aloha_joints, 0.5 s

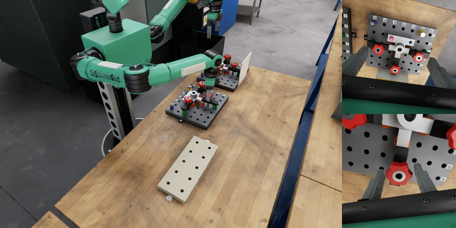R joints 100 -1 -96 73 -78 87 -136, 593 126 110, 0 0 -100, -49 87 0, 55. L joints 12 114 10 117 122 -97 39, 386 453 285, 0 -1 -100, -18 98 0, 110. Torso joints 568. Base. Camera 1070 -683 824, -50 54 -67, 75 66 -4
[0.210, 1.996, 0.170, 2.045, 2.127, -1.702, 0.684, 1.00, 1.750, -0.015, -1.682, 1.278, -1.368, 1.514, -2.376, 0.50, 0.568, 0.000, 0.000, 0.000]

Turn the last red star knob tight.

[0.209, 1.996, 0.170, 2.045, 2.127, -1.701, 0.684, 1.00, 1.750, -0.014, -1.682, 1.280, -1.372, 1.509, -2.376, 0.04, 0.568, 0.000, 0.000, 0.000]
